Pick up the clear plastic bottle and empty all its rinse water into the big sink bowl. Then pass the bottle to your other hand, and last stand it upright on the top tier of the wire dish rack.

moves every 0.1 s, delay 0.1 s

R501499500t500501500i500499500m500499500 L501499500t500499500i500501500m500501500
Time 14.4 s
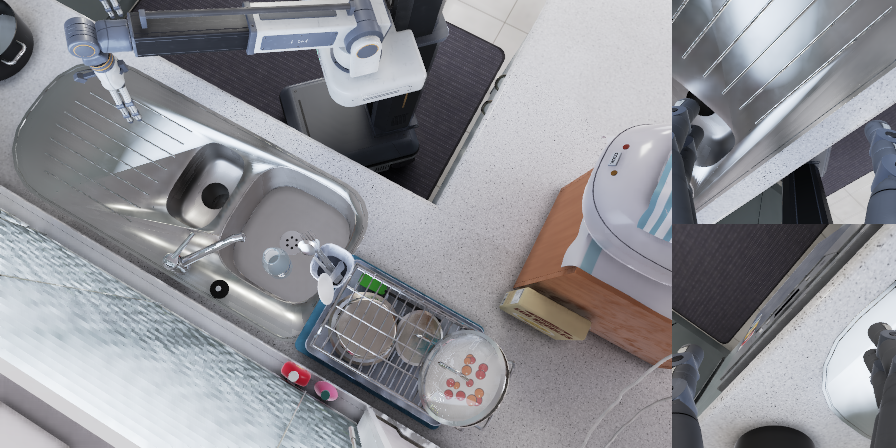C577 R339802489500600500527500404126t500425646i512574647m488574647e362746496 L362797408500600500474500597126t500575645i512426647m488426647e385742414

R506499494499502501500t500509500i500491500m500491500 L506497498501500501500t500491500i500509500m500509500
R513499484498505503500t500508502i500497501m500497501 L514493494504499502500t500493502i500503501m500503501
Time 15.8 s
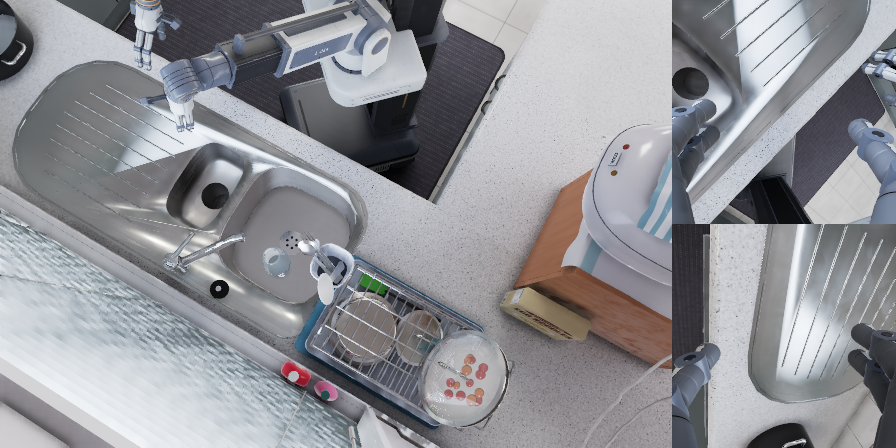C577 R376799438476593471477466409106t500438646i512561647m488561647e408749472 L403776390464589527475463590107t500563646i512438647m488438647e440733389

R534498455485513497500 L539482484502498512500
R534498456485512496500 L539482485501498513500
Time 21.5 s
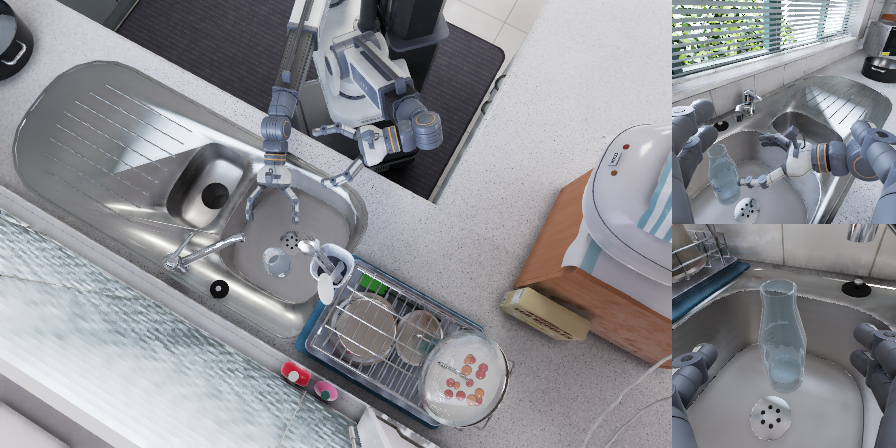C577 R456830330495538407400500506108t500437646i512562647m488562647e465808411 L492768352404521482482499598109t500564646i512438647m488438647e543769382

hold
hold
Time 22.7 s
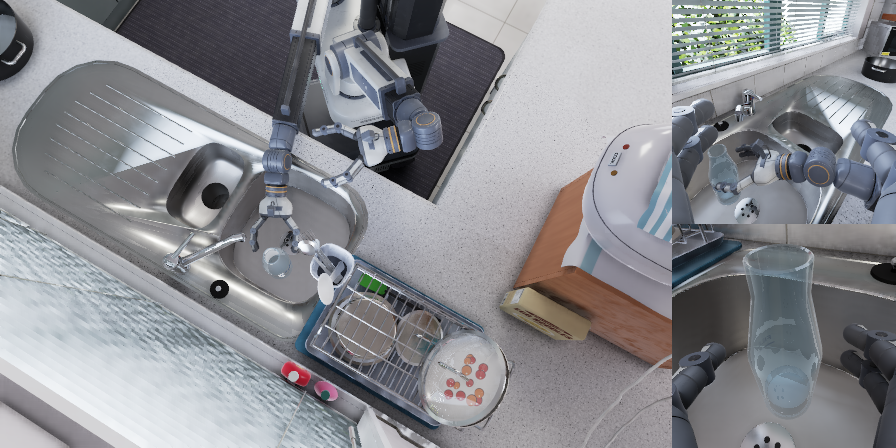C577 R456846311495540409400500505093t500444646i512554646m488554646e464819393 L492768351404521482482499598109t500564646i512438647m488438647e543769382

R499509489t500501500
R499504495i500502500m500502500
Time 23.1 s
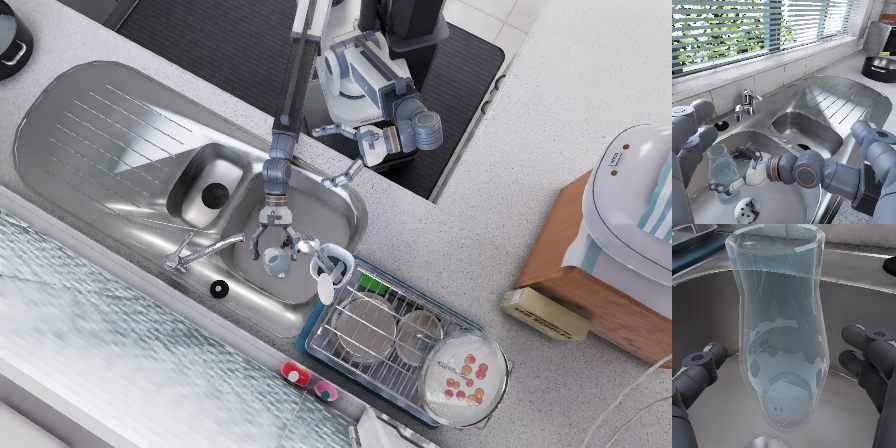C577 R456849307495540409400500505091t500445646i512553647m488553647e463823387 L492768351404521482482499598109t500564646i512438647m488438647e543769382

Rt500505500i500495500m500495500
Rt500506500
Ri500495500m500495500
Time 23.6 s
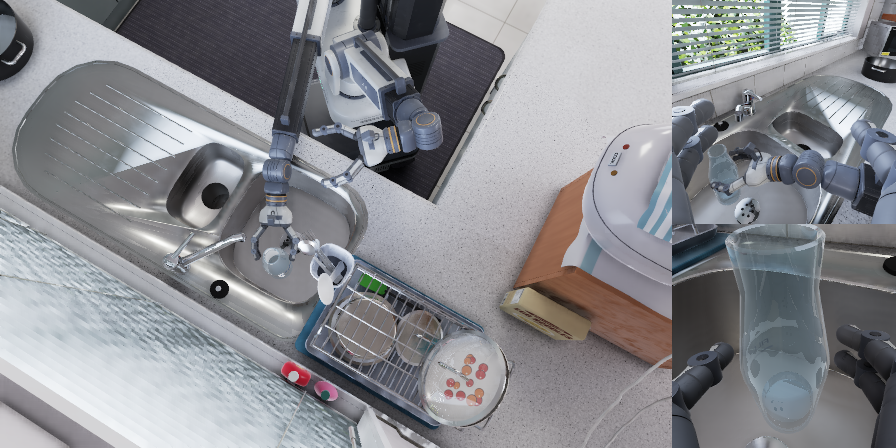C577 R456849307495540409400500505081t500451646i512548646m488548646e463823387 L492768351404521482482499598109t500564646i512438647m488438647e543769382

Rt500501500i500495500m500495500
Rt500503500i500495500m500495500
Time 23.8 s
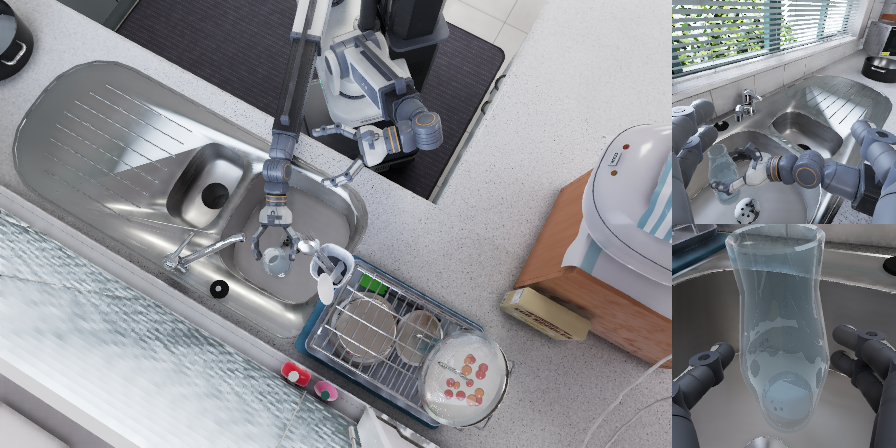C577 R456849307495540409400500505077t500451646i512545646m488545646e463823387 L492768351404521482482499598109t500564646i512438647m488438647e543769382

Rt500504500i500495500m500495500
Rt500504500i500495500m500495500
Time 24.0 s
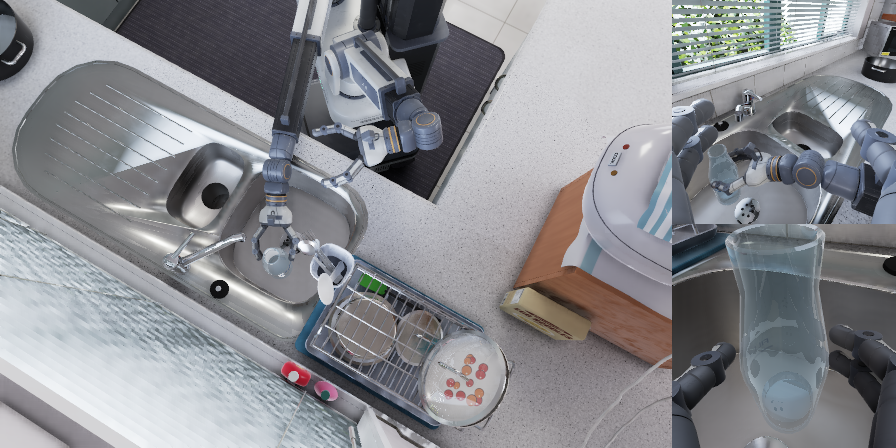C577 R456849307495540409400500505073t500453646i512542646m488543646e463823387 L492768351404521482482499598109t500564646i512438647m488438647e543769382

Rt500503500i500495500m500500501
Rt500504500i500495500m500501500
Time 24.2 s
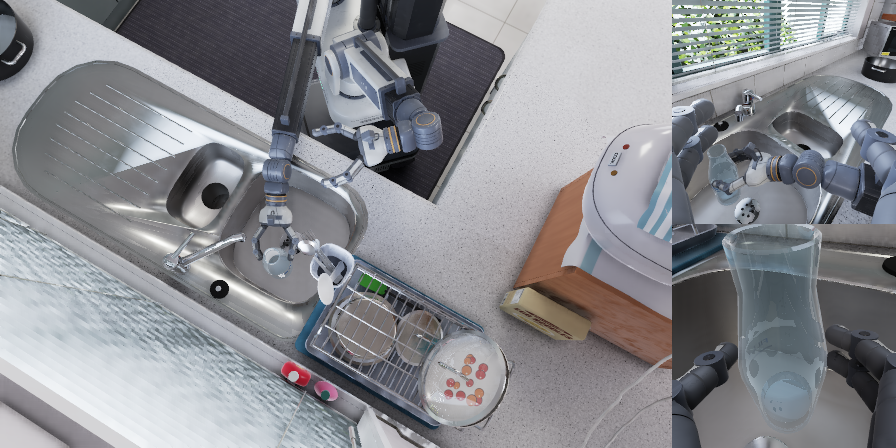C577 R456849307495540409400500505068t500455646i512540646m488541647e463823387 L492768351404521482482499598109t500564646i512438647m488438647e543769382

Rt500504500i500495500
Ri500497500m500497500
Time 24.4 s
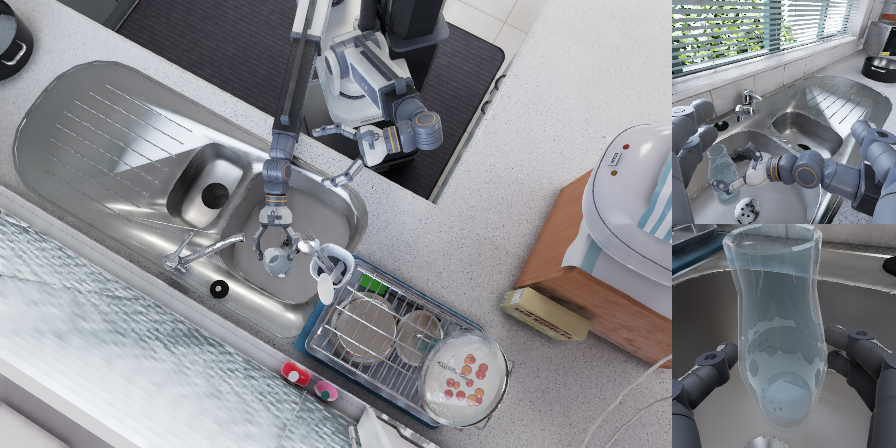C577 R456849307495540409400500505067t500456646i512538647m488542647e463823387 L492768351404521482482499598109t500564646i512438647m488438647e543769382

Rt500511499i500491499m500490499
Rt500520497i500484498m500484498
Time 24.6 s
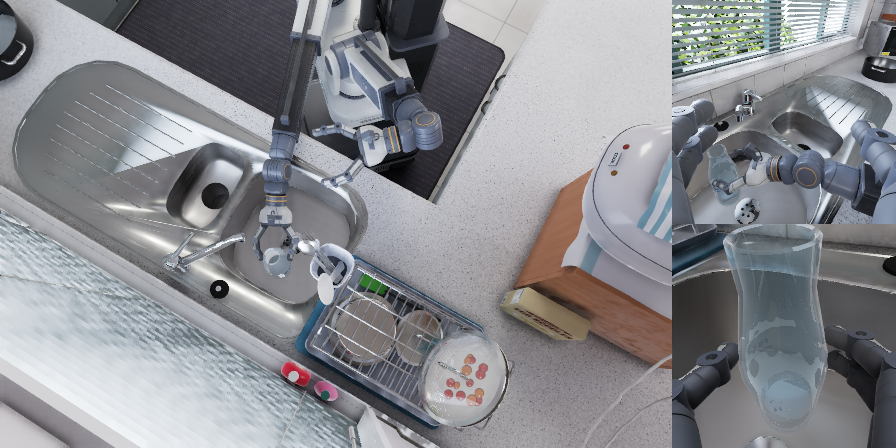C577 R456849307495540409400500505066t500457646i512538647m488542647e463823387 L492768351404521482482499598109t500564646i512438647m488438647e543769382

Rt500523496i500482497m500483498
R500497501t500524495i500480496m500482497
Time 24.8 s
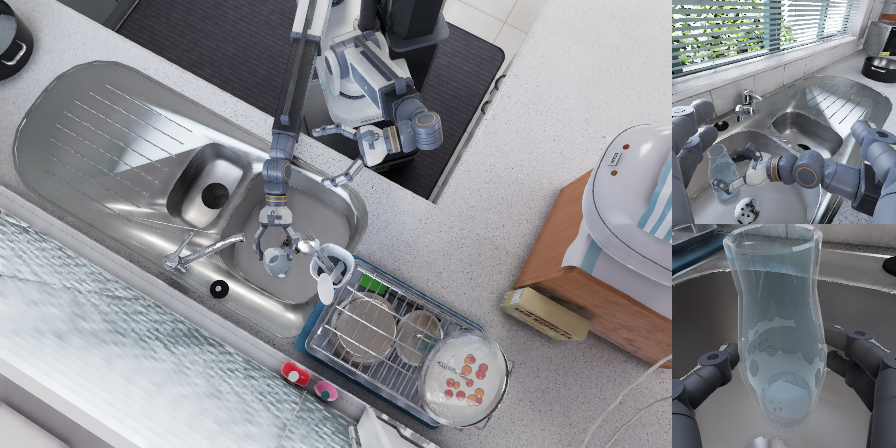C577 R456849307495540409400500505063t500458646i512537647m488540647e463823387 L492768352404521482482499598109t500564646i512438647m488438647e543769382

R501491502m500482497
R502484503
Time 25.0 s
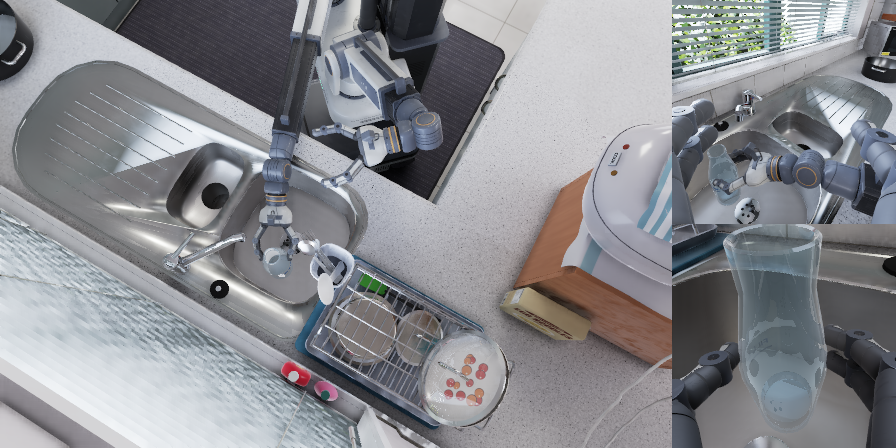C577 R456849307495540409400500505063t500458645i512536647m488540647e463823387 L492768351404521482482499598109t500564646i512438647m488438647e543769382

R504477506
R505477508
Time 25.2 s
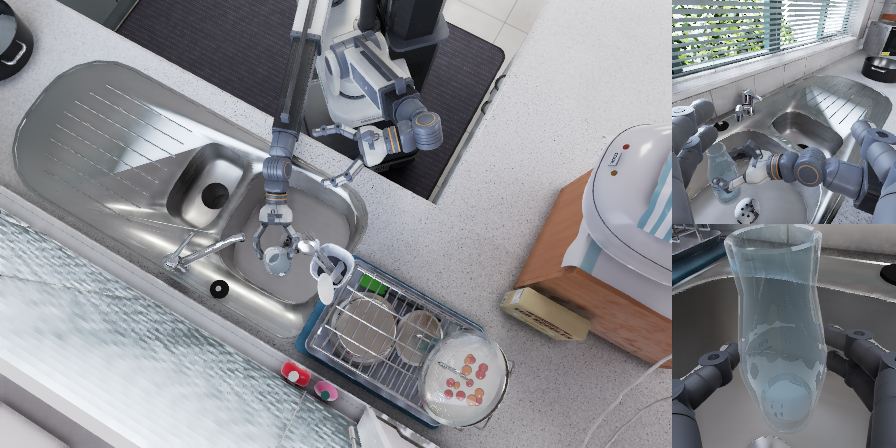C577 R456846307495540409400500505062t500459645i512536647m488540647e464821388 L492768351404521482482499598109t500564646i512438647m488438647e543769382

R506482508
R504489505
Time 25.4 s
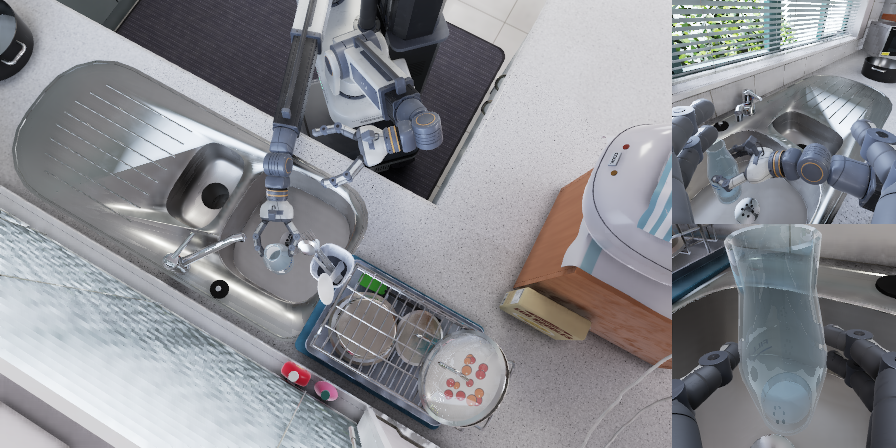C577 R457841309495540409400500505062t500459645i512536647m488540646e465817389 L492768352404521482482499598109t500564646i512438647m488438647e543769382

hold
hold
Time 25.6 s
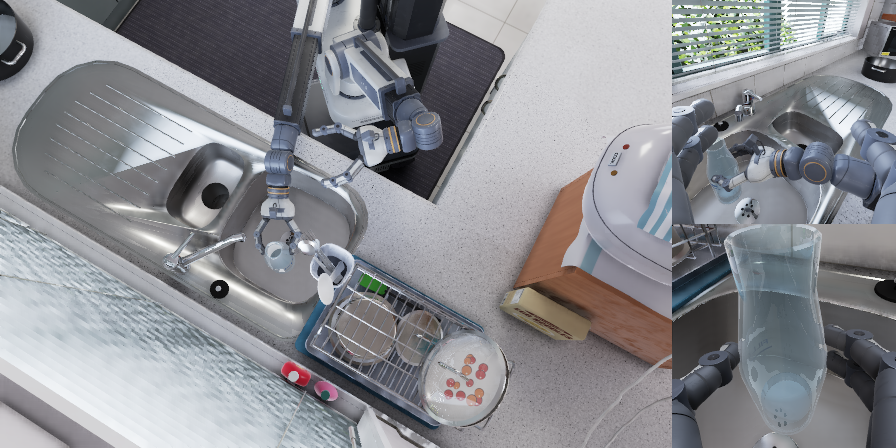C577 R458839309495540409400500505062t500459645i512536647m488540646e466815390 L492768351404521482482499598109t500564646i512438647m488438647e543769382

R500499501
hold
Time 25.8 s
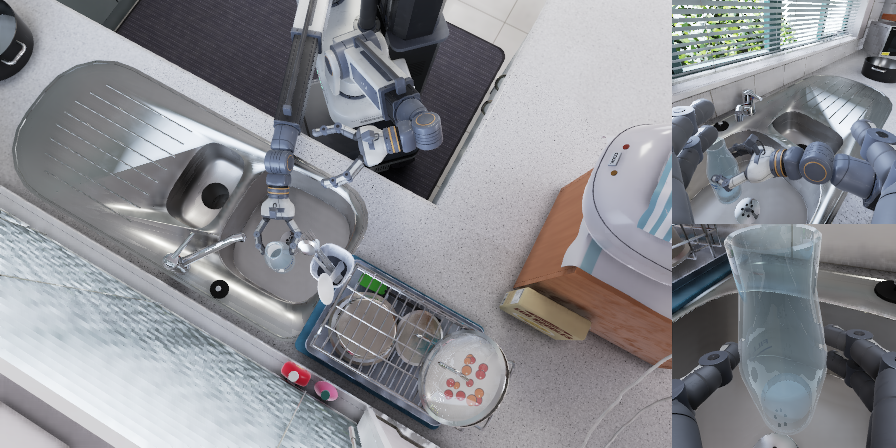C577 R458839309495540409400500505062t500459645i512536647m488540646e466815390 L492768351404521482482499598109t500564646i512438647m488438647e543769382

hold
R505491507500499497500
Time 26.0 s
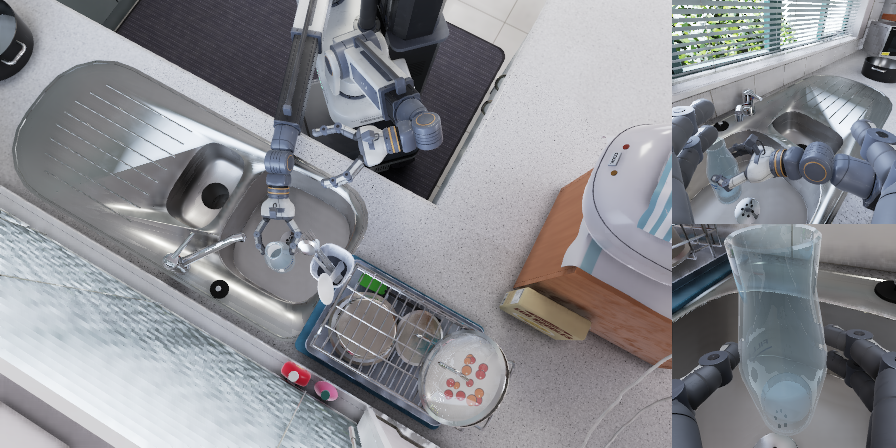C577 R458839309495540409400500505062t500459645i512536647m488540646e466815390 L492768351404521482482499598109t500564646i512438647m488438647e543769382

R510484513500497492500
R515480519500495487500
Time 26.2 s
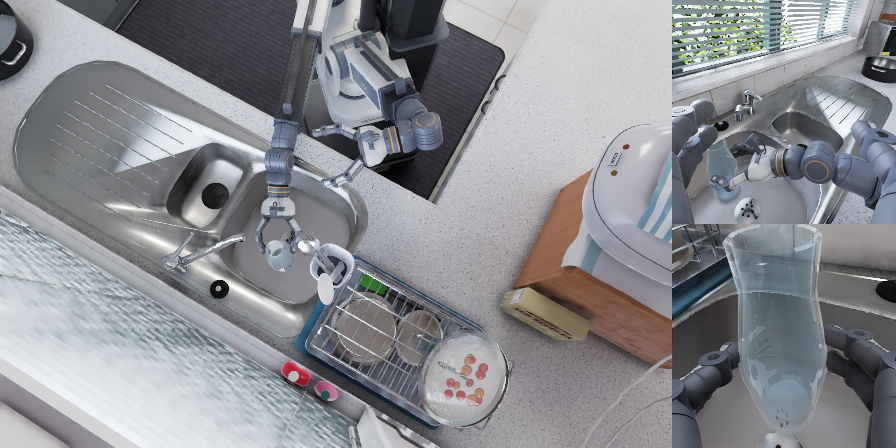C577 R460838311497541409400503504062t500459645i512536647m488540647e466814391 L492768351404521482482499598109t500564646i512438647m488438647e543769382

R515482520500494484500
R515484520500493482500
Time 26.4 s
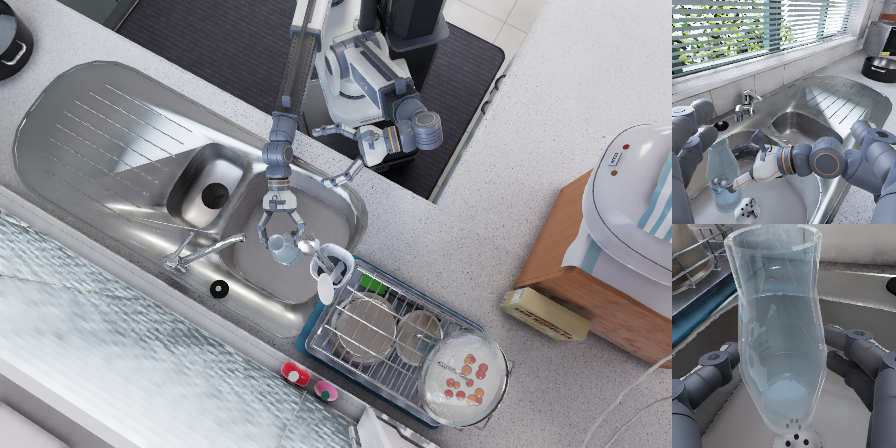C577 R463834314505541409401513500062t500459645i512536647m488540647e465811394 L492768352404521482482499598109t500564646i512438647m488438647e543769382

R514487518500493481500
R514488517501493480500
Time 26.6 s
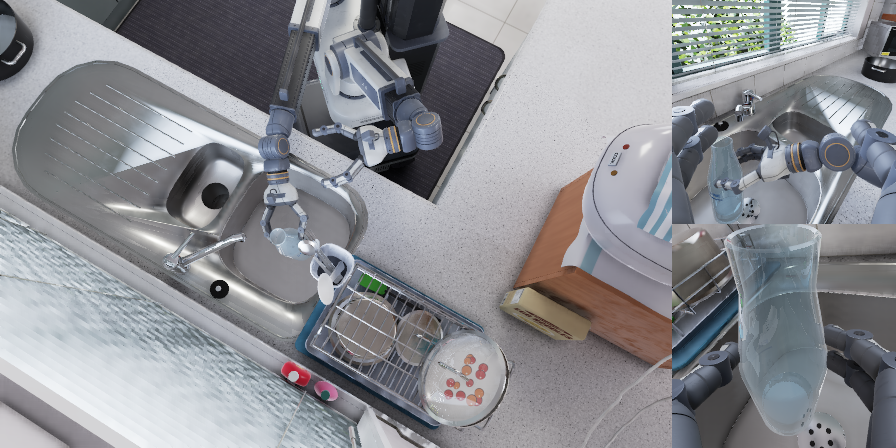C577 R466831318514540409403525496062t500459645i512536647m488540646e463808398 L492768351404521482482499598109t500564646i512438647m488438647e543769382

R513489517501493480500
R512490516502493481500
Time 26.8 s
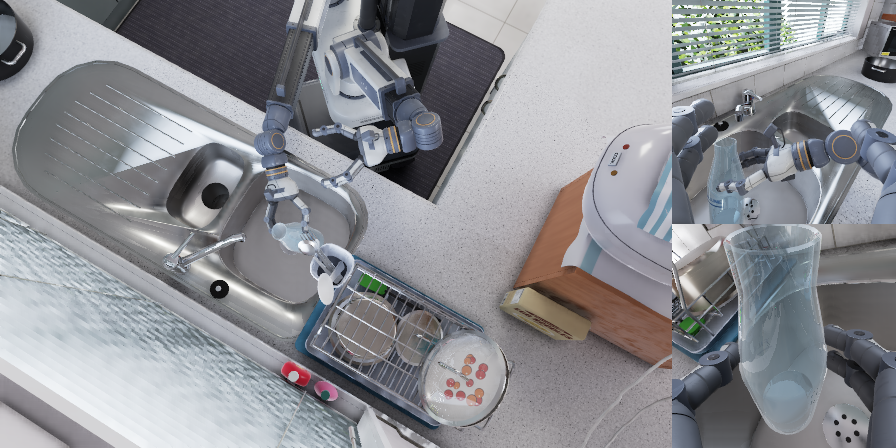C577 R469829322524538411408539492062t500459645i512536647m488540646e461807400 L492768351404521482482499598109t500564646i512438647m488438647e543769382

R511491515502493481500
R510491513503494481500
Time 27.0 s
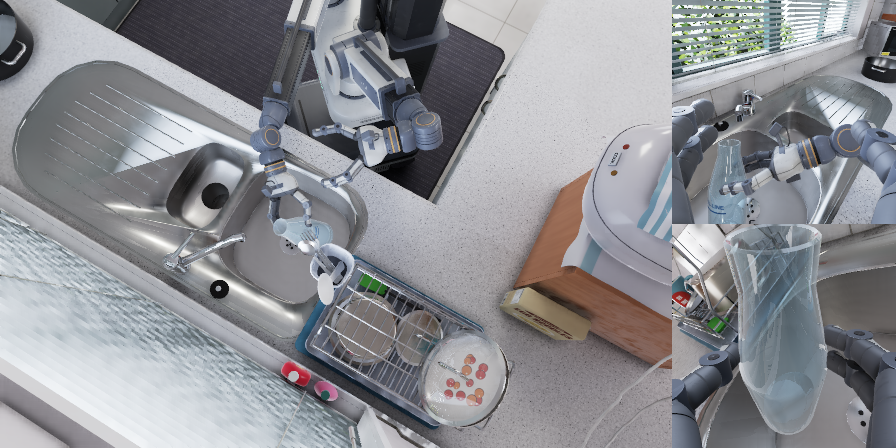C577 R472827325533535413415551488062t500459645i512536647m488540646e459807402 L492768351404521482482499598109t500564646i512438647m488438647e543769382

R508492512503494481500
R508493510504494481500
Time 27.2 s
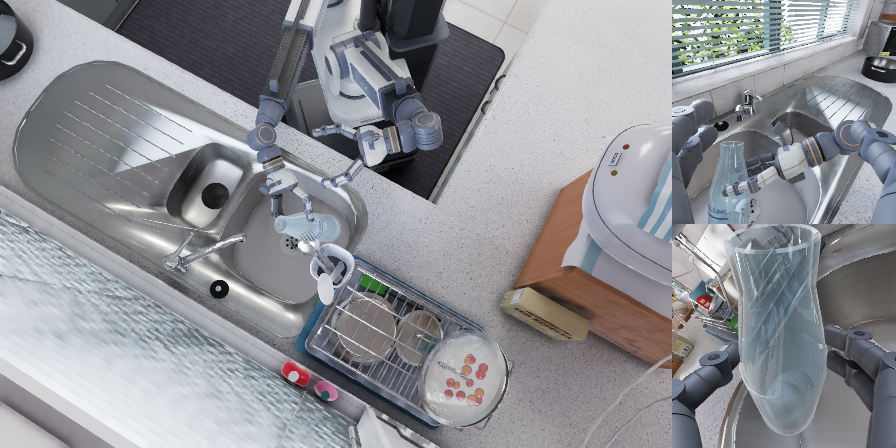C577 R474825327541532415423562486062t500459645i512536647m488540646e456807403 L492768351404521482482499598109t500564646i512438647m488438647e543769382

R506494509504494481500
R505494508505494480500
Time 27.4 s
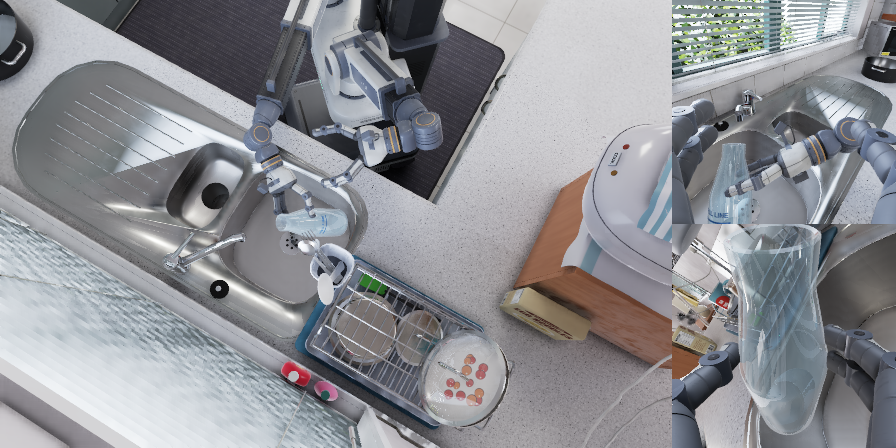C577 R476824329549529418432572485062t500459645i512536647m488540646e454808404 L492768351404521482482499598109t500564646i512438647m488438647e543769382

R504494508505494481500
R505495507505495481500
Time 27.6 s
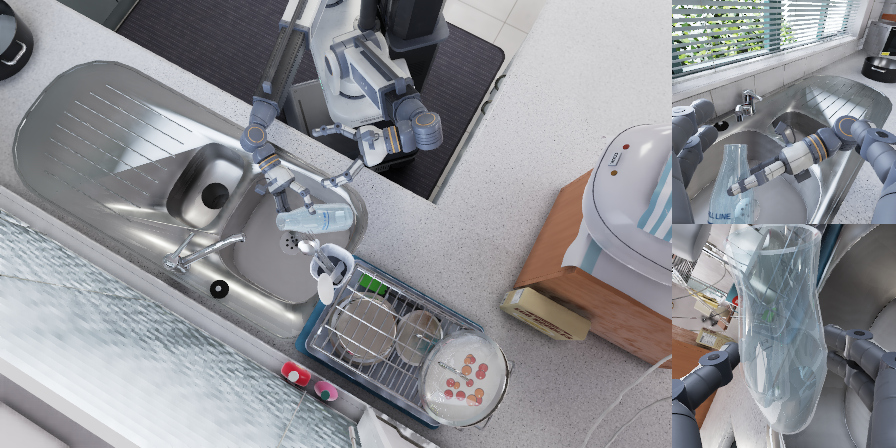C577 R477823330556524421443581485062t500459645i512536647m488540646e451809403 L492768351404521482482499598109t500564646i512438647m488438647e543769382

R504496506506495481500
R504496506507495481500
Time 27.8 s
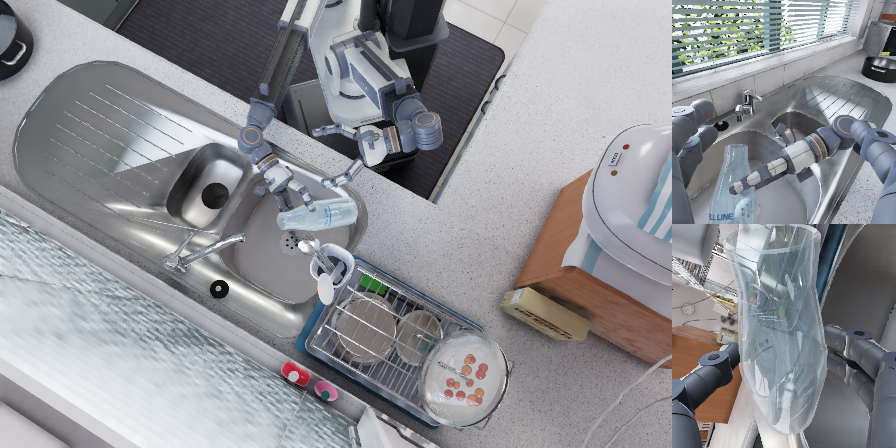C577 R478822332561520423455588487062t500459645i512536647m488540646e449810403 L492768351404521482482499598109t500564646i512438647m488438647e543769382

R503496505507495481500
R503496505507496481500
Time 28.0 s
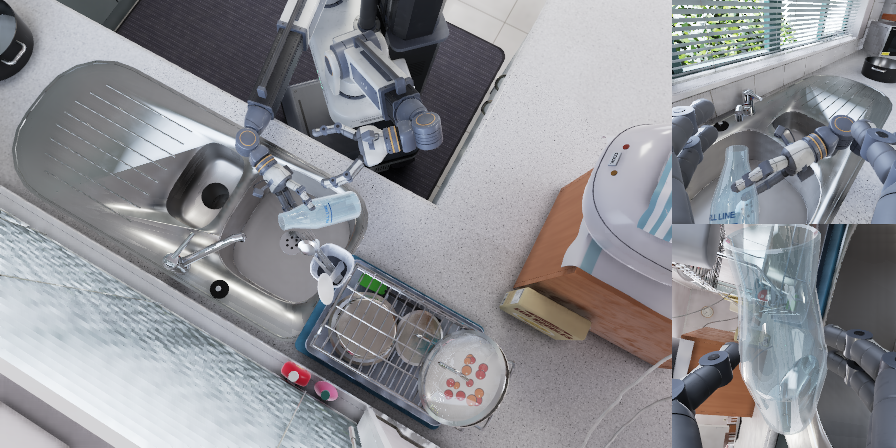C577 R479821333566515427467594490062t500459645i512536647m488540646e447812402 L492768351404521482482499598109t500564646i512438647m488438647e543769382

R502496504508497482500
R502497503508498483500
